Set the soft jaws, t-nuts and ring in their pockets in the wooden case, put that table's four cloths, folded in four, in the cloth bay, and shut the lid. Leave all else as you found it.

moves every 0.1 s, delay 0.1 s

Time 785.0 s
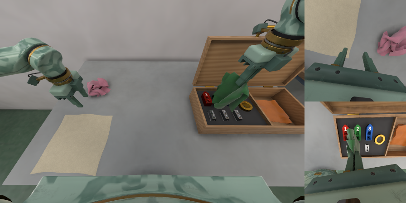C554 R581568318500600500599500511003e627520261 L418598321500600500502500600048e369531270 E500554

R530506499500510500500
R532509499
R534511500
R535513500
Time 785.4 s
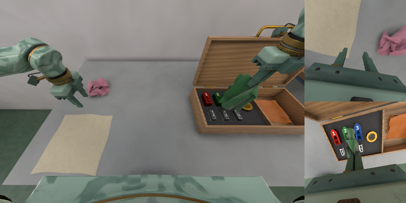C554 R592571318500600500600500499003e630524256 L418598321500600500502500600048e369531270 E500554

R535514500
R533515499
R531515499
R529516499
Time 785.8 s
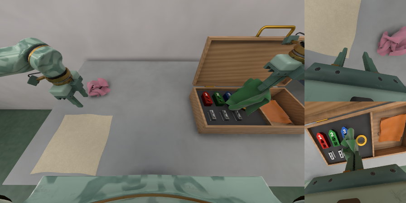C554 R608577318500600500600500499003e633531249 L418598321500600500502500600048e369531270 E500554

R528517500
R528518500
R527517500
R526516499
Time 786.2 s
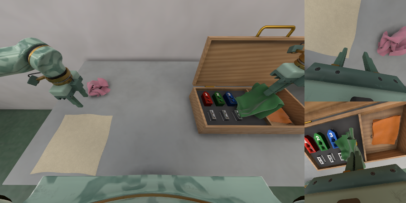C554 R621585317500600500600500499003e634534246 L418598321500600500502500600048e369531270 E500554

R525515499
R525515500
R524514500
R523514500
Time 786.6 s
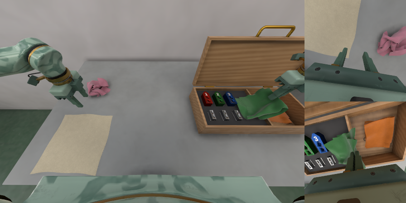C554 R630591317500600500600500499003e635536245 L418598321500600500502500600048e369531270 E500554

R522513500
R522513499
R522513499
R522513499
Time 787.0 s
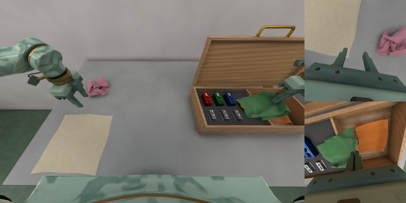C554 R641598317500600499600500499003e635537245 L418598321500600500502500600048e369531270 E500554

R521513500
R521513500
R521514500
R521514500
